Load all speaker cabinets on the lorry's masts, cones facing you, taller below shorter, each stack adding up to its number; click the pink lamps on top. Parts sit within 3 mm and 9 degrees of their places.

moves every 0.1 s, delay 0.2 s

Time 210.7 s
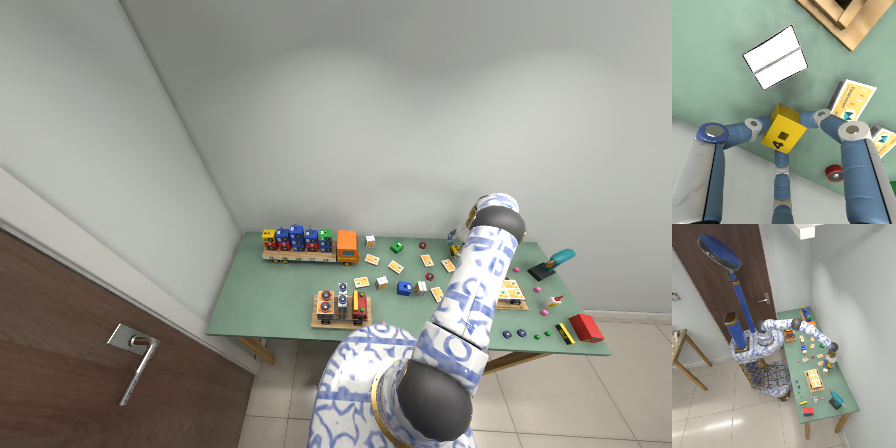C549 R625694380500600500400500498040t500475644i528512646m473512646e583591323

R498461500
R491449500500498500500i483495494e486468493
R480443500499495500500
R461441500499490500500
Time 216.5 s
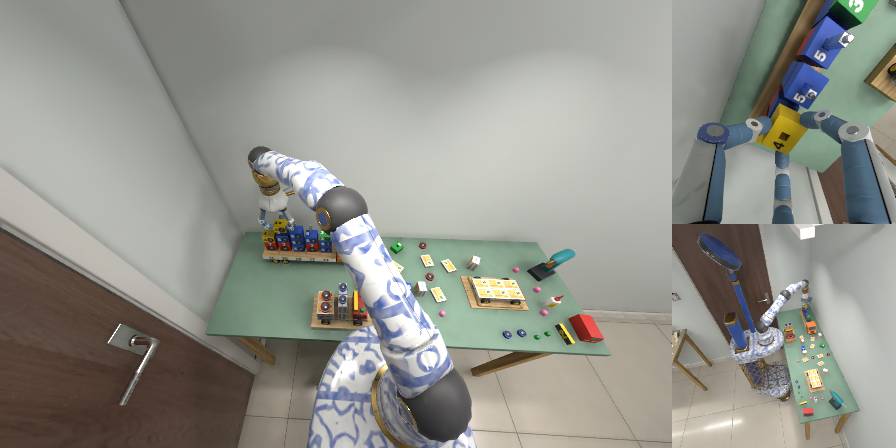C549 R451651380501600497494497400040t500476644i527513646m472513646e502576321

Rt500498500i501501500m499501500
Rt500497500i501501500m499501500
Rt500493501i504503500m496503500
Rt500492501i504504500m496504500
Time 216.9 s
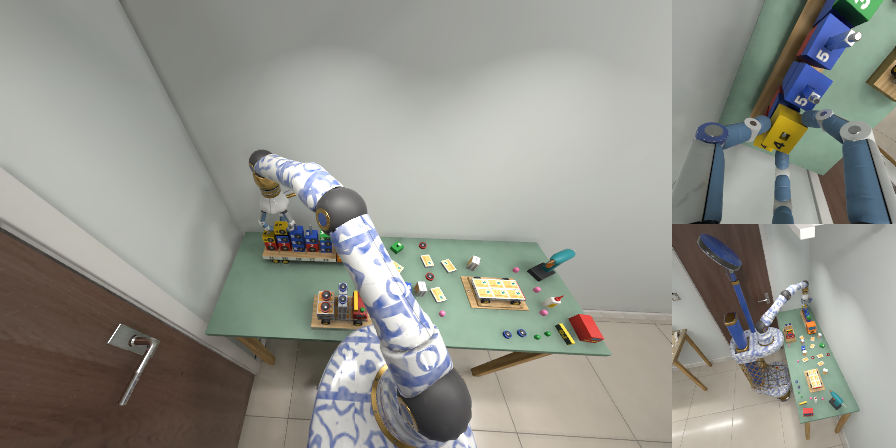C549 R451653380501600497494497400045t500474645i529514646m470514646e502577321

Rt500493501i502503500m498503500
Rt500495501m500502500
hold
hold
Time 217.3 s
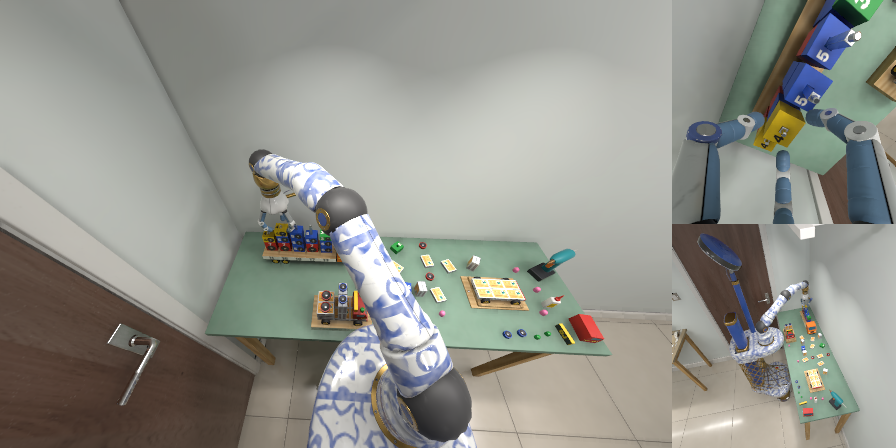C549 R450653380501600497494497400057t500465646i533518646m467518646e502577321

R500494500
R500488500
R501477499t500499500i500501500
R502470499t500498500i501501500m499501500
R509475496
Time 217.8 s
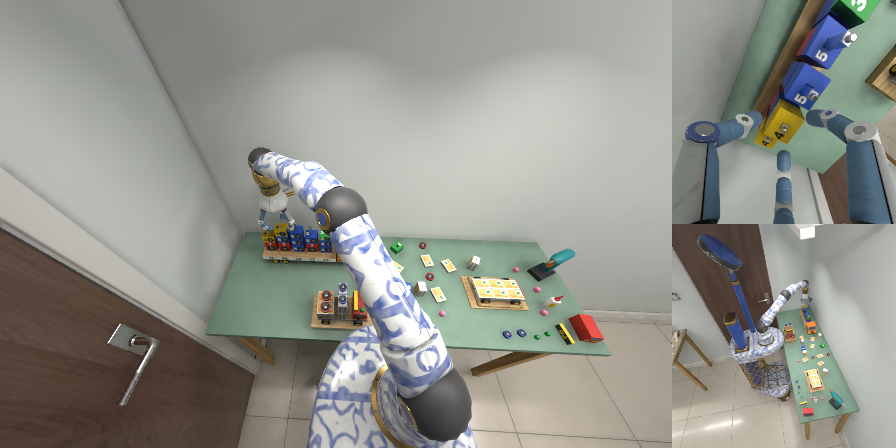C549 R450651380501600497494497400058t500464646i532518646m468518646e502576321

R520485493499501500500
R537493488500503500500
R551497483500504500500e535456478
R561499478500505500500
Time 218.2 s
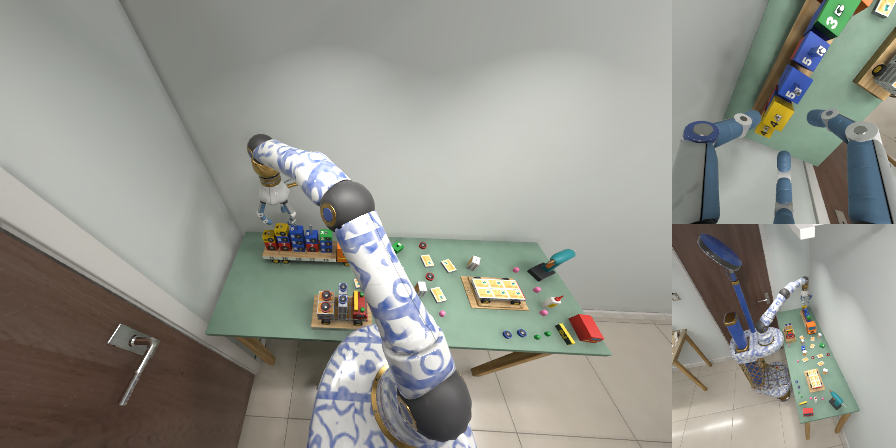C549 R455641378501600497494497400060t500462646i533519647m467519646e506570318

R564500477500505500500
R566500477500505500500
R565499477500505500500
R565499477500505499500
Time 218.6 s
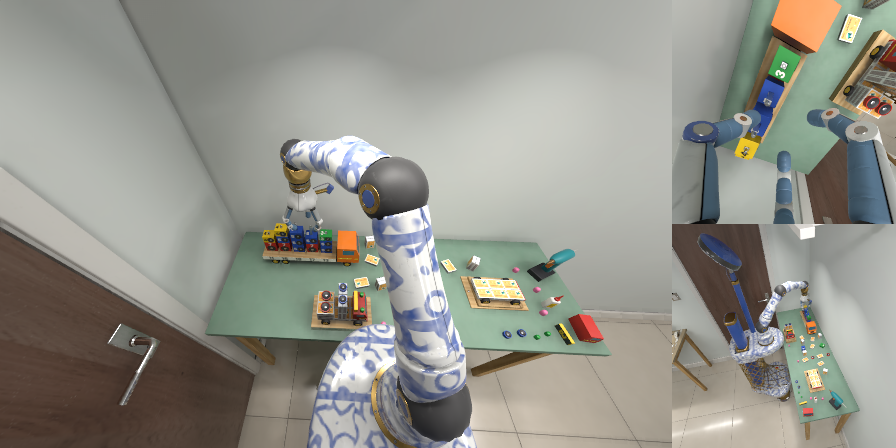C549 R478641370500600498487498401060t500462646i533519647m467519646e521552307

R565500477499505499500
R566500477499505500500
R566500478500505500500
R565503478500505499500
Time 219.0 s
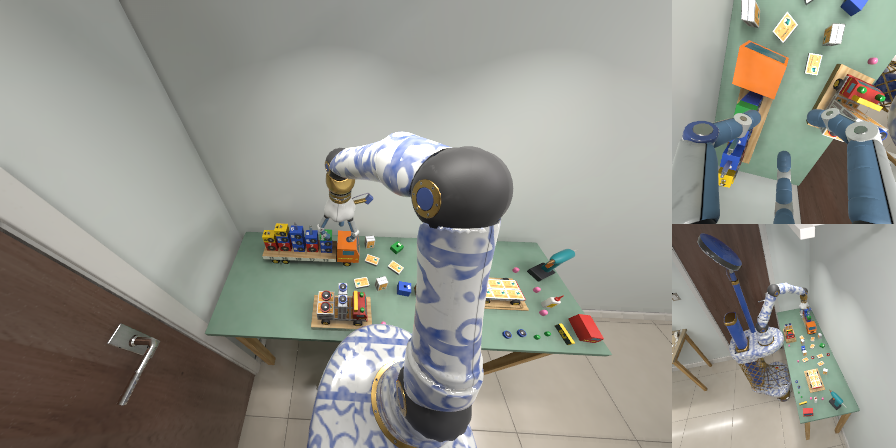C549 R506641360500600499480499402060t500462646i533519647m467519646e534541294

R565509477500505499500
R565523478500505499500
R565537478500505499500
R560550480500505499500
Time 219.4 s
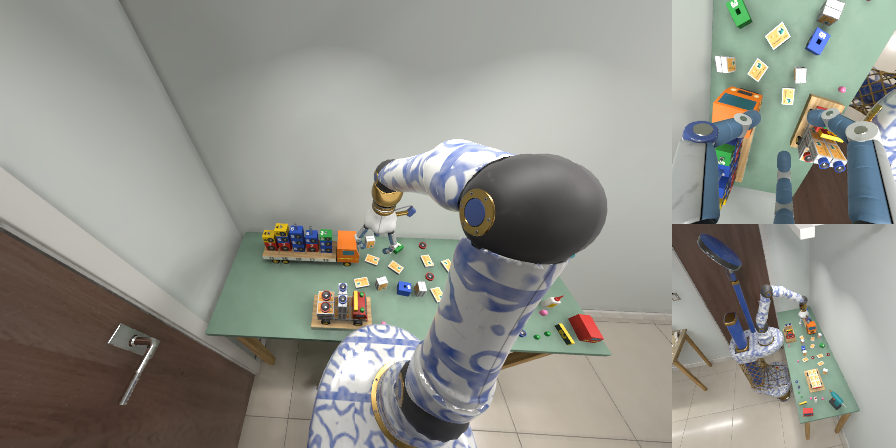C549 R534643350499600500472499404060t500462646i533519647m467519646e541536282

R551556483500504499500
R535554488e529517529
R518545494500501499500e530518526
R506530498e521514518
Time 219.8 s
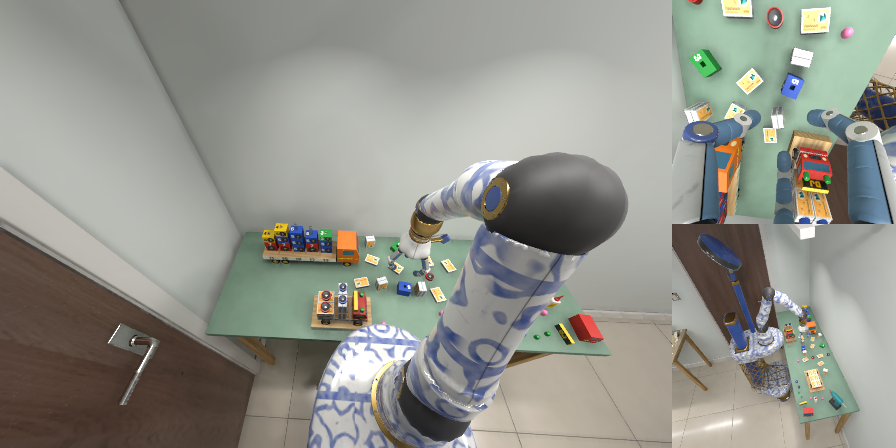C549 R558662341499600500466499406061t500462646i533519647m467519646e549539287

R501516500e510508511
R499506500
hold
R500500500
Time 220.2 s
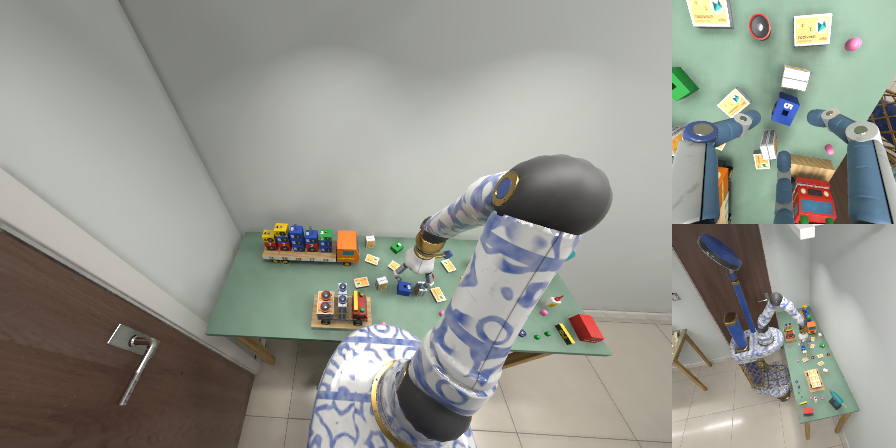C549 R563675339499600499465499406061t500462646i533519647m467519646e558545295

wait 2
R500503501
R501507501e506505505
R501517502500501500500e512511511
R501525503e514516517
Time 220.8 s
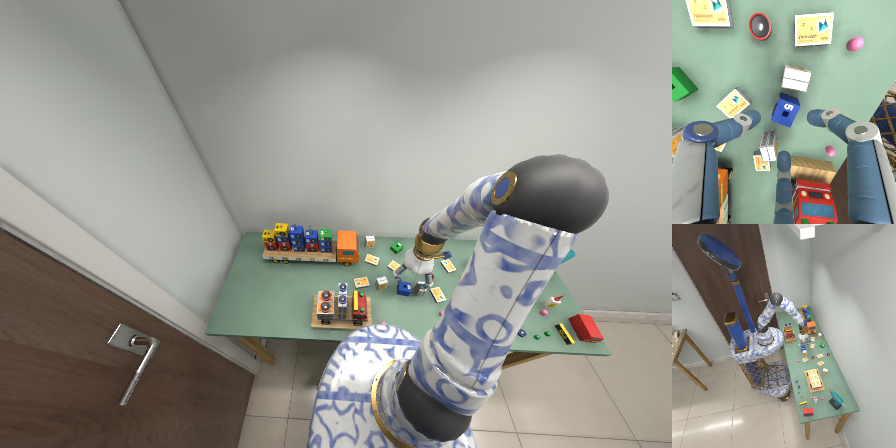C549 R563676340500600500465500406061t500462646i533519647m467519646e559545296

R500530502e511518522
R500529501t500502500i498499500m502499500e505517522
R500520500t500508500i493496500m507496500
R500511500t500511500i490494500m510494500
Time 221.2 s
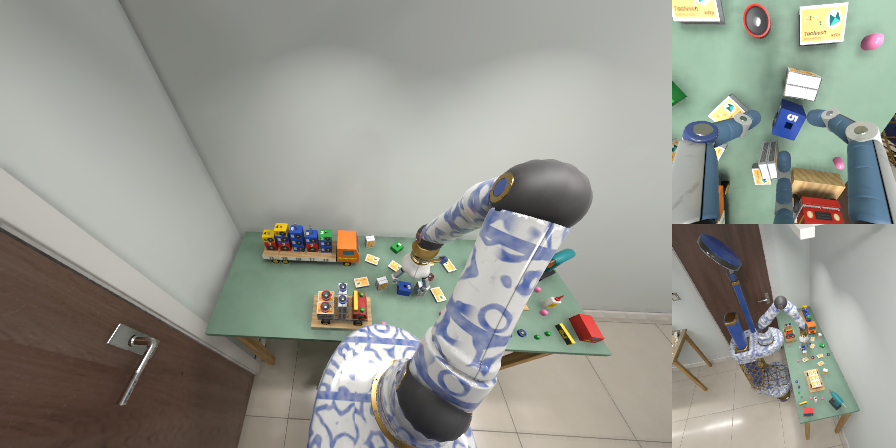C549 R563686340500600499464499407061t500462646i533519647m467519646e564551303

Rt500511500i490494500m510494500
R500501500t500499500i498500499m502499499
Rt500500499i493498497m507498497
Rt500505497i487495494m513494494
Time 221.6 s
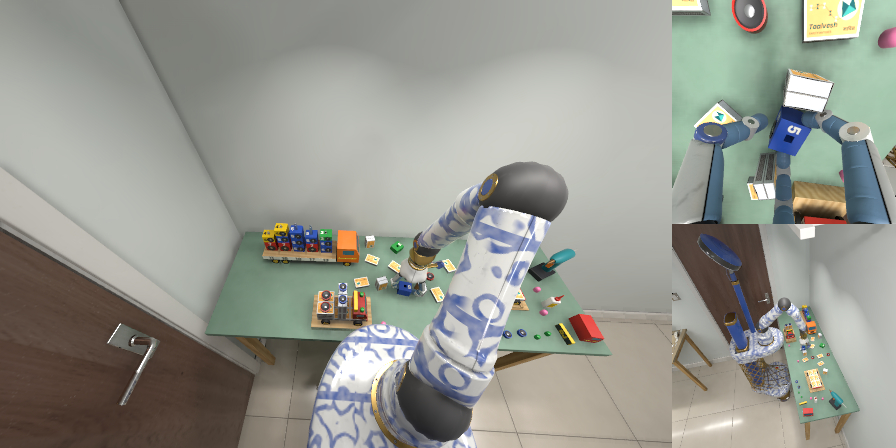C549 R563692340500600500464500407045t500472646i528515647m472515647e564555307

Rt500510496i483492493m517492493
hold
Rt500503499m516496495
hold
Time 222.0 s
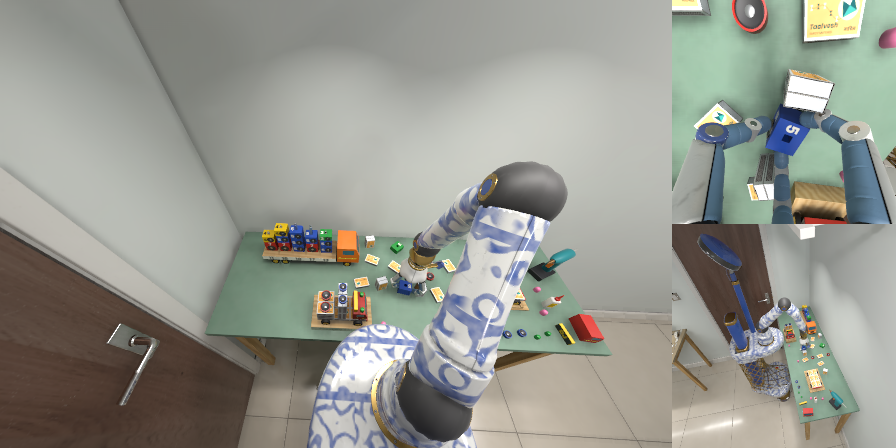C549 R563692340500600500464500407039t500477644i528512645m472511645e564555307

R500498500i484496495
R500495500
R500487500
R500472500
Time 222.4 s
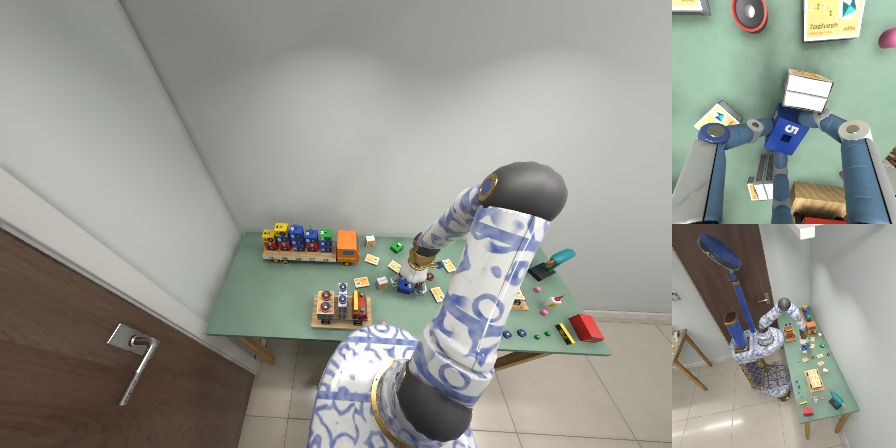C549 R563691340500600500464500407038t500478643i528511645m473510645e564554307

R498458500500502500500
R493448502500507500500
R485442506500515501500
R474440511500525501500
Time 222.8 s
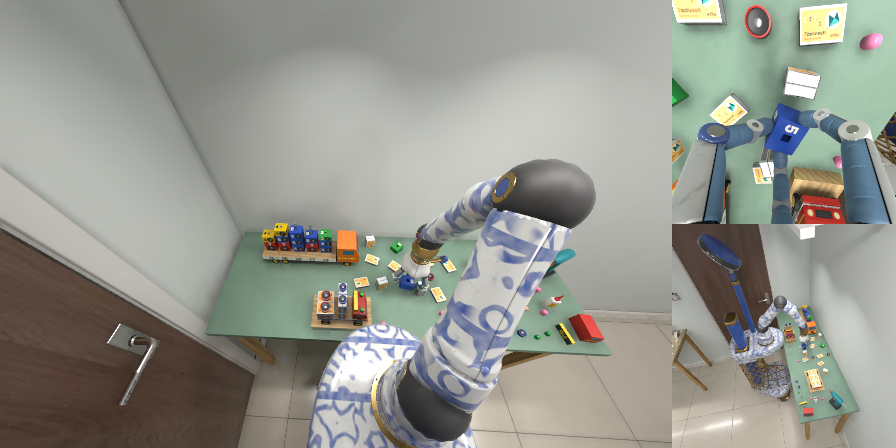C549 R563681341500600500463500407038t500478643i528511645m473510645e563548299

R466441515500533501500
R460442517499538501500
R458446518499541501500
R458456518499542501500
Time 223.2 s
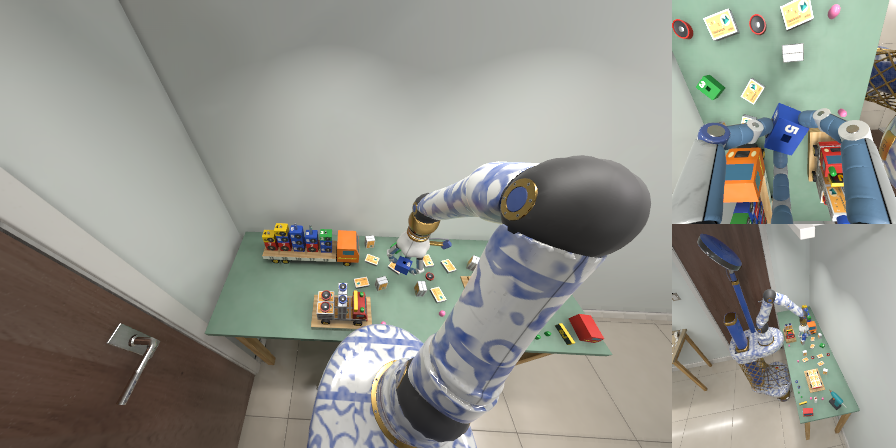C549 R554656345500600501435501424038t500478643i528511645m473510645e551538284

R458470519500542501500i483497495
R458485519500541501500
R458494518500541501500
R459498518500541501500
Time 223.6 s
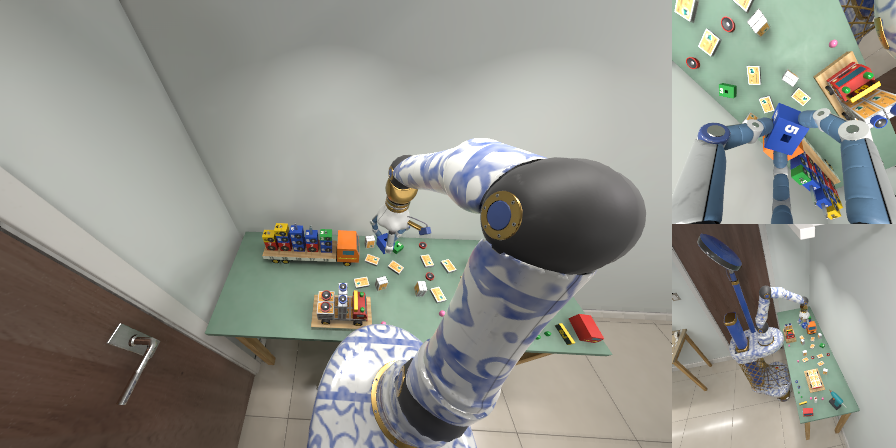C549 R539639351500600500406501467038t500478643i528511645m473510645e544536281

R459500518500541501500
R459501517500541501500
R459500517500541501500
R459500517501541501500
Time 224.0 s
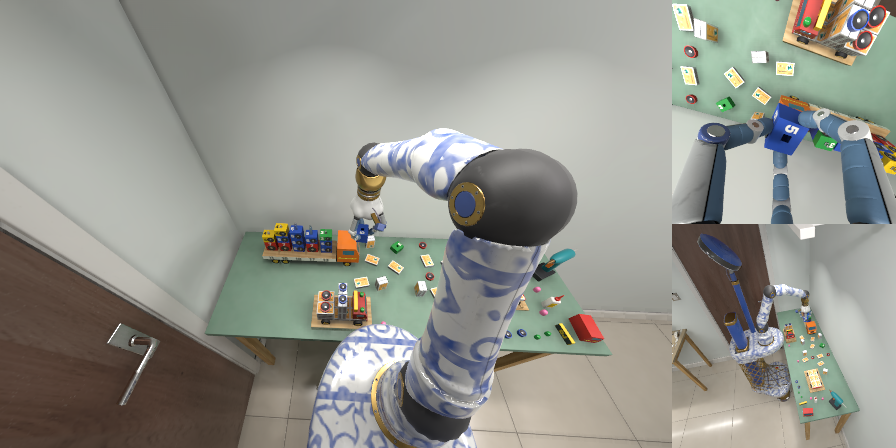C549 R519636360501600500406501533038t500478643i527511645m473510645e539539289

R460500518501541501500m516498495
R460500518500541501500
R459499517500541501500
R459500517501541500500
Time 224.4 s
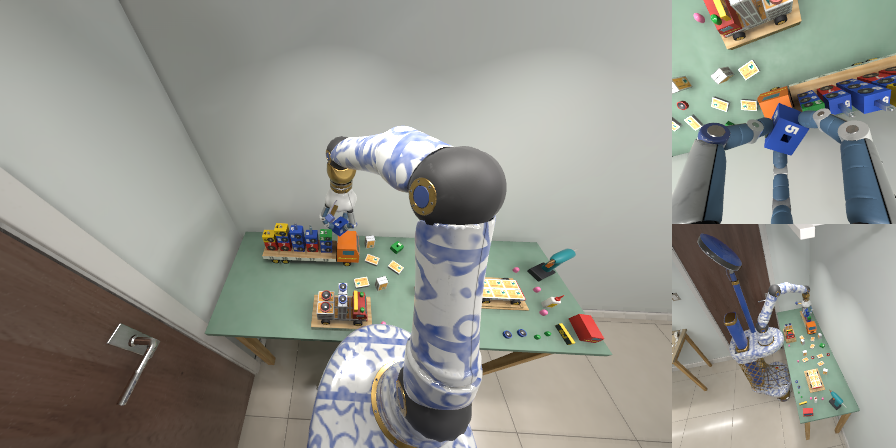C549 R502636368501600500441500581038t500478643i527511645m473510645e531544298

R462500516501538500500
R468500514501532501500
R477500510501524501500
R487500505500514501500
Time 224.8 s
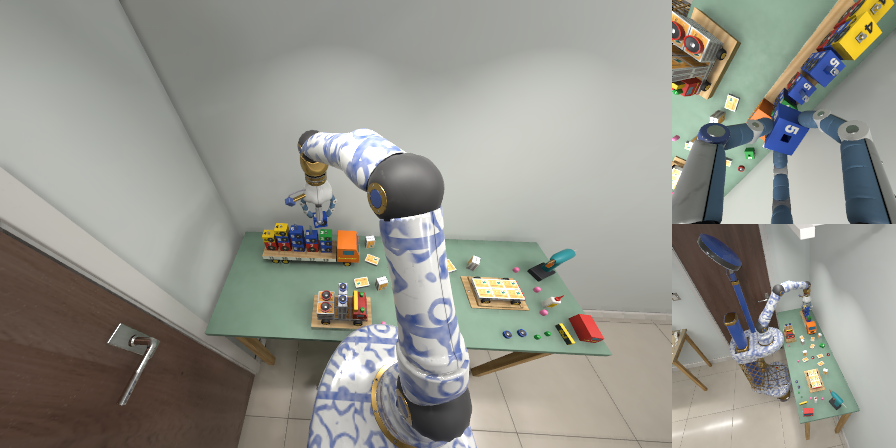C549 R485636375501600499496501600038t500478643i527511645m473510645e521551306

R494502502500506500500
R499506501
R500507500
R501504500
